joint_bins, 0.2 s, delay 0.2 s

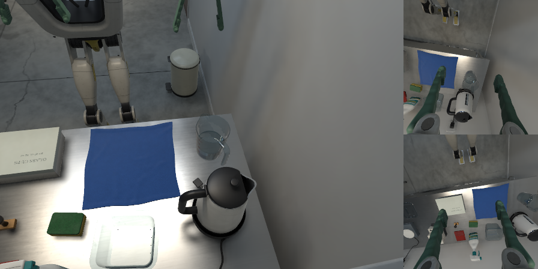R joints 170 -1 -114 93 -59 58 -172, 434 8 1358, 0 0 -100, 0 100 0, 124. L joints 10 135 25 119 -72 42 141, 408 433 1299, 1 0 -100, 0 100 0, 124. Torso joints 525. Camera 1098 283 1746, -54 16 -82, 18 98 7

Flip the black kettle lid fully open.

128 128 128 128 128 128 128 255 134 121 119 125 136 122 122 255 128
